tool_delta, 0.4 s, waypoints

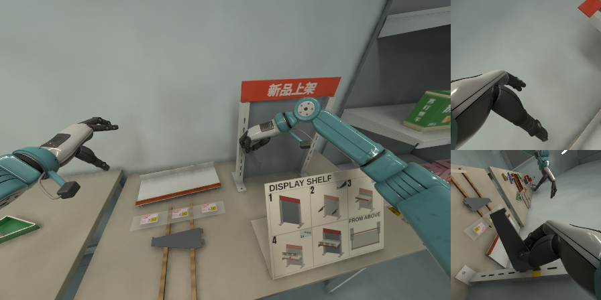R 89 317 460, -23 91 36, -97 -19 -13, 0, tips 16 41 123, 23 52 125, 4 56 124. L -330 236 355, 4 71 70, -4 71 -71, 96, tips 15 12 123, 21 -106 124, 4 -106 125. Base. Head -12 35. Camera 588, 0 57 82, 100 0 0

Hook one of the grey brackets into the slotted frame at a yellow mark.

R495500503t501517493i498488495m501496498 L500500500i500500500m500500500
